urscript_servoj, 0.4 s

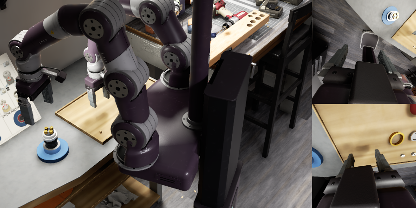R joints 10 33 48 82 1 17 7, 417 -252 89, 0 1 -100, -32 -95 -1, 64. L joints -1 5 1 118 0 55 1, 371 184 399, 0 0 -100, 0 -100 0, 94. Torso joints 835. Base. Camera -344 1052 1309, 28 -71 -64, -93 -36 -1
servoj([0.1797, 0.5783, 0.8342, 1.4306, 0.0255, 0.3027, 0.1269]) # right
rq_move(81) # right
servoj([-0.0147, 0.0939, 0.0219, 2.0658, 0.0025, 0.9593, 0.0130]) # left
rq_move(0) # left
set_torso([0.835])
set_base([0.000, 0.000, 0.0000])

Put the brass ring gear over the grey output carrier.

servoj([0.4264, 0.6814, 0.8304, 1.3603, -0.0100, 0.2714, -0.0851]) # right
servoj([-0.0151, 0.0943, 0.0221, 2.0653, 0.0010, 0.9594, 0.0144]) # left
set_base([0.000, 0.000, 0.0002])
